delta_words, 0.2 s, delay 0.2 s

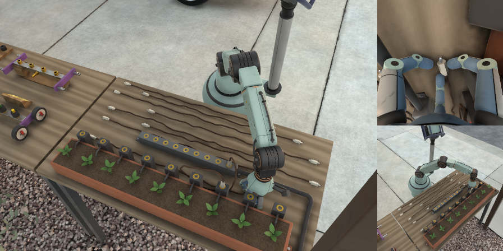R 213 1058 531, -4 100 -2, -89 -4 -46, 30, tips 0 -23 132, 20 12 133, -20 11 133. Base. Camera 1908, -3 77 64, 100 3 0

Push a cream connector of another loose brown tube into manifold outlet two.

R right 3 down 2 near 1 cw 4 close 9t500504501i496497500m504498500
